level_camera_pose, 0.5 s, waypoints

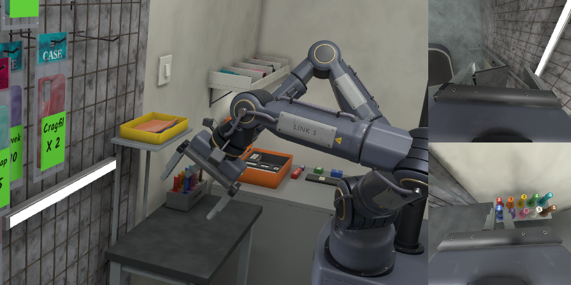R -14 590 1675, -66 72 22, 33 1 94, 14. L -6 423 1077, -45 87 22, -82 -50 28, 110. Base. Camera 713, 3 28 96, 99 -10 0
R496647669434572522533501594014 L498606519455587522418450528110 B500500500

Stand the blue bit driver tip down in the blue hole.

R496651669434572522533501594012 L498606519455587521418450528110
